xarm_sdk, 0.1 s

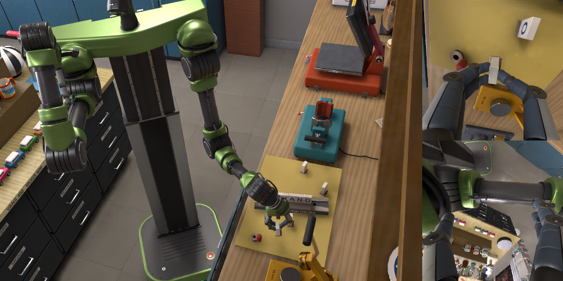R 230 -251 1617, 0 0 -100, 100 0 0, 126, tips 0 -75 146, 12 74 147, -12 74 147. L 519 372 963, 1 0 -100, 33 94 0, 7, tips 0 14 143, 12 -10 146, -12 -10 146. Base. Camera 1437 -13 2437, -70 12 -70, 26 96 -8
right.set_servo_cartesian([229.5, -251.4, 1617.4, -179.9, 0.0, 90.0])
right.set_gripper_position(850)
right.move_thumb(0.0, -74.8, 145.6)
right.move_index(11.5, 73.6, 146.7)
right.move_middle(-11.5, 73.6, 146.7)
left.set_servo_cartesian([518.8, 371.6, 963.2, 179.9, 0.4, 160.7])
left.set_gripper_position(49)
left.move_thumb(0.0, 14.0, 143.5)
left.move_index(11.5, -10.3, 146.1)
left.move_middle(-11.5, -10.2, 146.1)
base.move(0.0, 0.0, 0.0)

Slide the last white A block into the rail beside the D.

right.set_servo_cartesian([229.7, -251.3, 1617.4, -179.9, -0.1, 90.0])
left.set_servo_cartesian([512.9, 396.8, 974.5, 179.2, 3.6, 186.0])
left.set_gripper_position(0)
left.move_thumb(0.0, -15.6, 125.8)
left.move_index(11.5, 13.7, 132.9)
left.move_middle(-11.5, 13.8, 133.0)
